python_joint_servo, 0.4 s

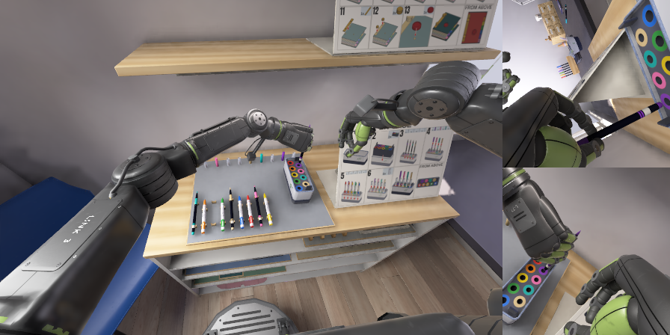R joints 96 77 -76 122 75 -79 45, 443 -320 275, 1 0 -100, 100 1 1, 13, tips 20 24 125, 21 61 126, 5 43 114, -9 34 64, -20 35 59. L joints 80 -7 -83 49 124 -37 -132, 576 -262 204, 65 -62 -44, 73 68 10, 0, tips 24 -42 123, 22 -62 125, 5 -37 69, -9 -34 64, -20 -36 59. Torso joints 395. Base. Camera 103 -14 585, 69 -9 -72, -13 -99 0
right.servo_j([1.668, 1.350, -1.323, 2.134, 1.310, -1.376, 0.787])
right.gripper.move(0.013)
right.move_thumb(0.020, 0.024, 0.125)
right.move_index(0.021, 0.061, 0.126)
right.move_middle(0.005, 0.043, 0.114)
right.move_ring(-0.009, 0.034, 0.064)
right.move_little(-0.020, 0.035, 0.059)
left.servo_j([1.392, -0.128, -1.440, 0.861, 2.161, -0.647, -2.304])
left.gripper.move(0.000)
left.move_thumb(0.024, -0.042, 0.123)
left.move_index(0.022, -0.062, 0.125)
left.move_middle(0.005, -0.037, 0.069)
left.move_ring(-0.009, -0.034, 0.064)
left.move_little(-0.020, -0.036, 0.059)
torso.move(0.395)
base.move(0.000, 0.000, 0.000)

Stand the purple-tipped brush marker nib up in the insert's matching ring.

right.move_thumb(0.020, 0.025, 0.124)
right.move_ring(-0.009, 0.035, 0.064)
right.move_little(-0.019, 0.034, 0.060)
left.servo_j([1.372, -0.125, -1.440, 0.869, 2.150, -0.638, -2.310])
left.move_thumb(0.024, -0.051, 0.119)
left.move_index(0.021, -0.053, 0.122)
left.move_ring(-0.009, -0.033, 0.065)
left.move_little(-0.019, -0.035, 0.059)
